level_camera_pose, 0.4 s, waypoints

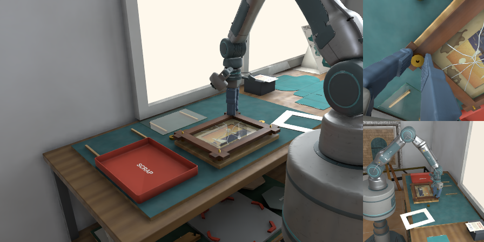R 169 486 1166, -2 100 -5, -38 -6 -92, 23. Base. Camera 557, -2 40 91, 100 6 0
R542621542498600495462494408023 B500500500

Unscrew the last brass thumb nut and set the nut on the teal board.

R545622542504600494552493415016 B499500500
